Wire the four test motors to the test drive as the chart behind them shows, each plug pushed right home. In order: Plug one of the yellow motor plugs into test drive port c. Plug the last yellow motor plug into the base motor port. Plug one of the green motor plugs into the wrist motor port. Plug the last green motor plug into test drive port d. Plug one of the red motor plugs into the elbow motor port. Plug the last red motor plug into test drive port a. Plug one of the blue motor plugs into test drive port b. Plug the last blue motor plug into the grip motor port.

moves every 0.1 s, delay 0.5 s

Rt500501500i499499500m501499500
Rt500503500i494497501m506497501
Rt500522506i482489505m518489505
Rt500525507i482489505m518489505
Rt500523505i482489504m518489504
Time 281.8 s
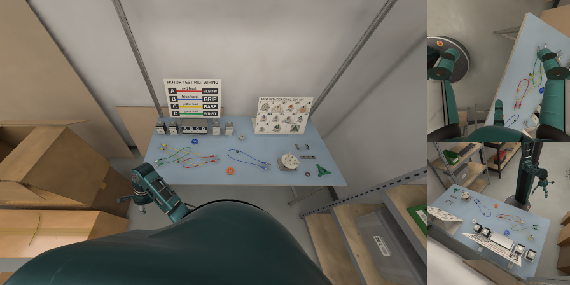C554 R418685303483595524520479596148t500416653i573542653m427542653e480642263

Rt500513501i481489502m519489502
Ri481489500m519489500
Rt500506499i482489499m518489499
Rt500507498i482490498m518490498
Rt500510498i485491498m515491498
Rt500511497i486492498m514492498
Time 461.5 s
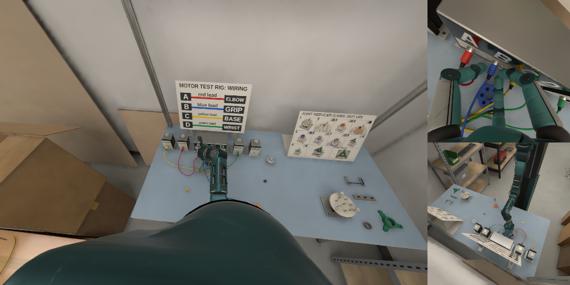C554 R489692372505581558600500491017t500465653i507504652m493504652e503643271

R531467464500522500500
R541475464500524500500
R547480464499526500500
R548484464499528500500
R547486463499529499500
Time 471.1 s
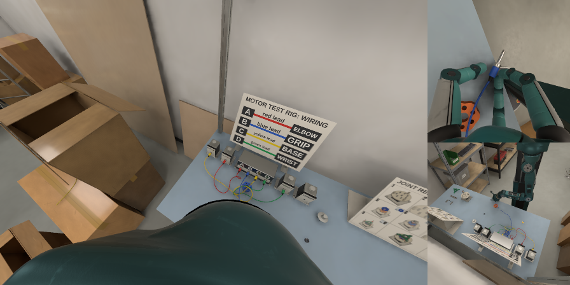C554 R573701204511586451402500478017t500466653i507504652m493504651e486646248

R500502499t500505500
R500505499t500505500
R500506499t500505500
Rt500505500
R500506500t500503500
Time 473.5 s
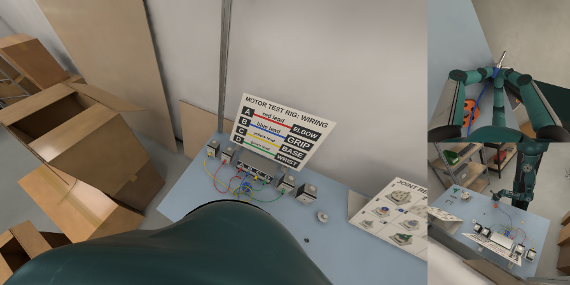C554 R573697205511586451402500478005t500479651i506503653m496502651e486646248

hold
R503484507500495500500
R507469514500489500500
R509460520500481500500t500518492i472484477m526485479
R511459524500475500500t500521490i469482473m529484475
R513463529500472500500t500523488i466480469m531482472
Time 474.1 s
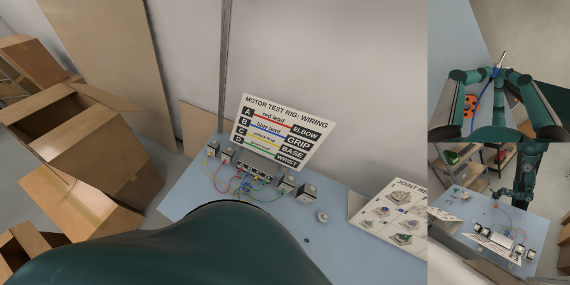C554 R573692204511586451402500478005t500479651i506503653m496502652e486646248

R515470532500470500500t500524487i465480467m532481470
R517479535500470500500
R518486536500469500500
R518494536500469501500
R518498536500469500500
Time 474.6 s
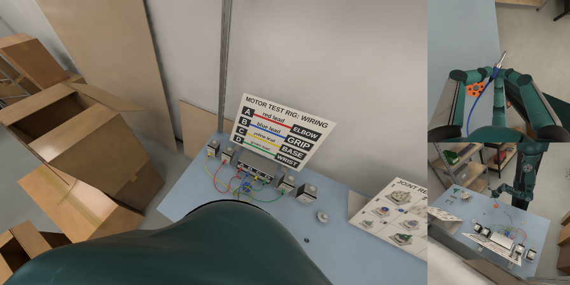C554 R577676214525586456413500451005t500479651i506503653m496502652e487646247

R517500536501470500500
R517500535501470500500
R518500534501469500500
R518500534500469500500
R518500534500470500500
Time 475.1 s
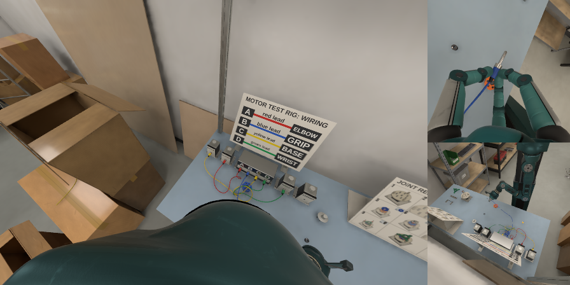C554 R586667233544586474451499413005t500479651i506503653m496502652e494648245

R518500535501470500500
R518501535501469500500
R518502536500469500500
R519505537500470501500
R520511537500470501500
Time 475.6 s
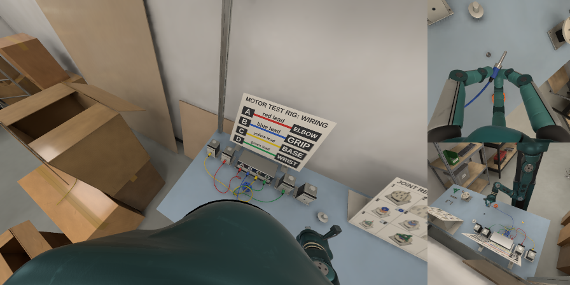C554 R596667252552586501504499400005t500479651i506503653m496502652e507648242

R518523533500470500500
R515534527501471500500
R510540519501475500500
R507540512500479500500
R504534508500487500500
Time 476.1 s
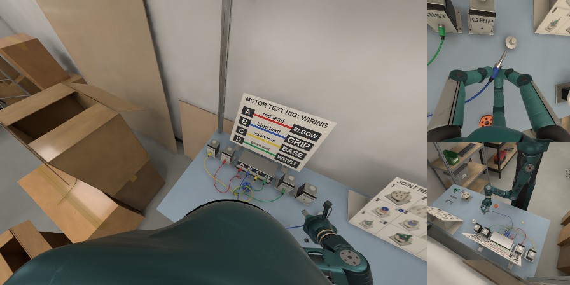C554 R605669271543586528555499417005t500479651i506503653m496502652e526645242

R503525506500494500500
R501514503
R500504501
Rt500522488i467481470m530483473
R499500500t500516493i473485479m524486481
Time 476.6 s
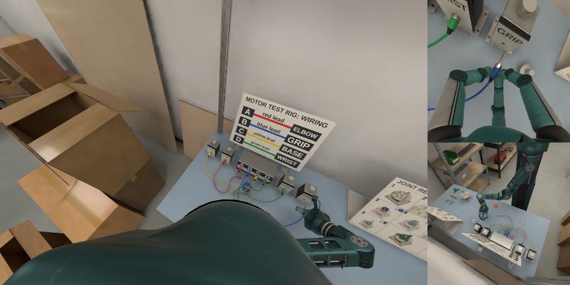C554 R610687283526586544586500449005t500479651i506503653m496502652e543638245

hold
R501500503500499500500t500516492
R501500505t500517492i473484478
R502500506500499500500
R502501506500499500500
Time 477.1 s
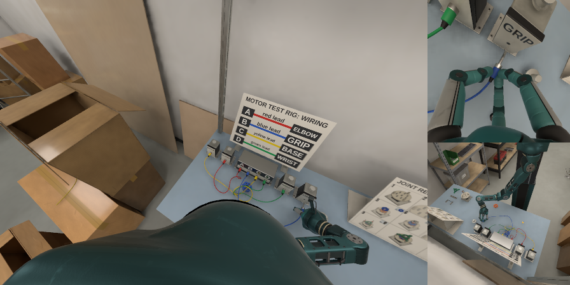C554 R611692284525586545587500452005t500479651i506503653m496502652e546636246

R503500505500499500500
R502500504
R503499504
R502500505
R503499505
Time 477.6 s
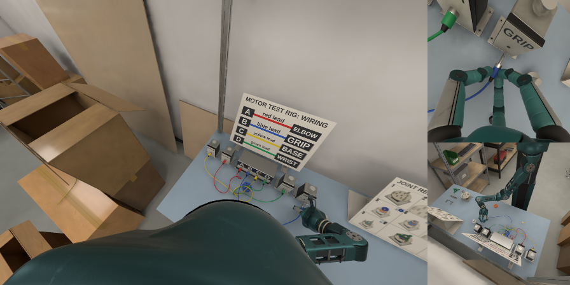C554 R611692286525586545588500453005t500479651i506503653m496502652e547636246

R503499506
R505498508
R505499510
R506500511
R508500513t500519490i470483475m528484477
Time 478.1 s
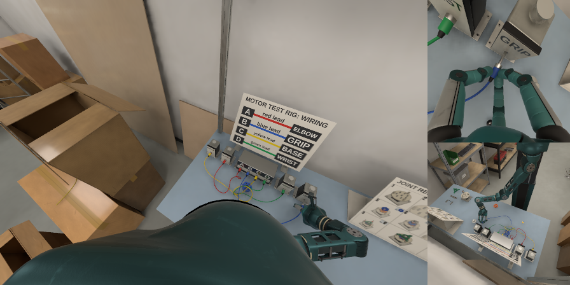C554 R613692289524586545588500453005t500479651i506503653m496502652e549634247

R508501513t500522488i467481471m530483473
R508500515t500524487i465480467m533481469
R508500515t500524487
R506500511
R504500508
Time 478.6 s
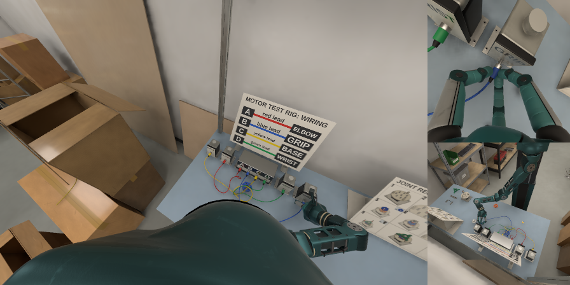C554 R615692293524586545588500453005t500479651i506503653m496503652e552633250

hold
hold
hold
R502500505
R500500502
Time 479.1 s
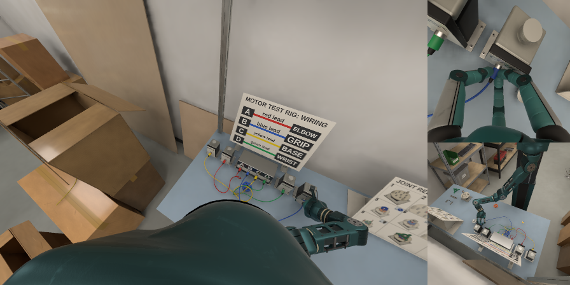C554 R617692296524586545588500453004t500480651i505503653m495503652e555630252

R499501500
R498501498
hold
hold
Rt500505496i481489485m517490487
R498501499t500486499i500500498m499501499
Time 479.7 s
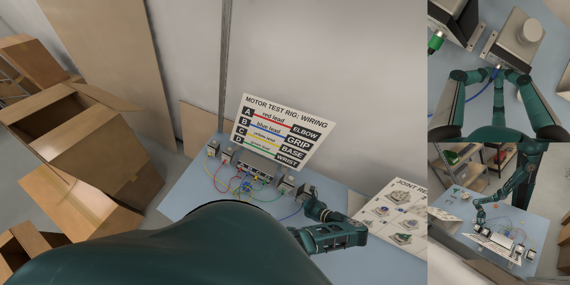C554 R617692295524586545588500453004t500480651i505503653m495503652e554631251

Rt500488498
Rt500487498i499499497
R498500500t500494501i497498496
Rt500499502i497498498
Rt500502502i498499499m502499499
Rt500503501m504498499
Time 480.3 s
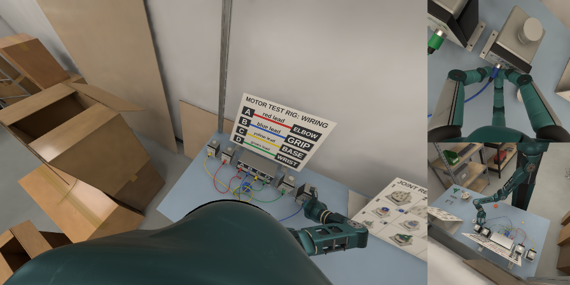C554 R616692294525586546588499453007t500477650i506504653m495503652e553631250

Rm505497498
Ri498499500m506496498
Rm507496497
Rm507496496
R499498499t500507501i511507500m490506499
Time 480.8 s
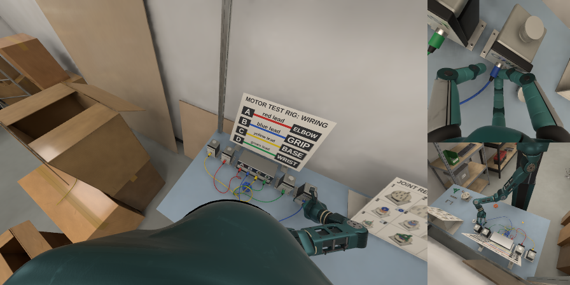C554 R616692294524586546588500453017t500466650i507504651m493504652e553631250

R495488492502502499500t500502502i519511500m474515499
R491476484504505497500t500495501i522513500m465520498
R488467479508509493500t500487500i522513500m473516500
R485462477511512490500t500488500m487507501
R480462472513515487500m498501502
R478464467513516486500
R477469466511515486500
